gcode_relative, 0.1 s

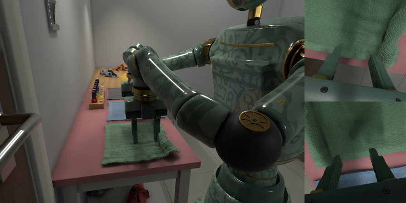R 489 -96 862, -1 1 -100, 100 -3 -1, 49. L 493 90 861, -2 0 -100, -100 2 2, 49. Base. Camera 589 558 1132, -22 -92 -32, -97 23 2

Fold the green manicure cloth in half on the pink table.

T1 G91 G1 X0.9 Y0.0 Z-0.1
T2 G91 G1 X0.5 Y-0.3 Z0.4
